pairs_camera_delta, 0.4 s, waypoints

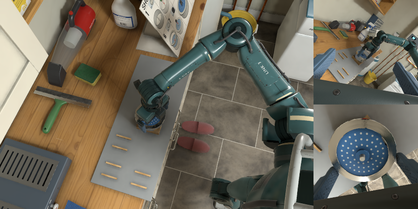R -8 48 1055, 5 42 91, 66 -70 28, 110. L -65 386 670, -16 -87 47, 87 -35 -34, 110. Base. Camera 1064, -4 -41 -91

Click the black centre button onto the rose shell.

R: position x=+12 y=-48 z=-18 rotation rx=+5.7 ry=-3.2 rz=+6.8 | L: position x=+0 y=+0 z=+0
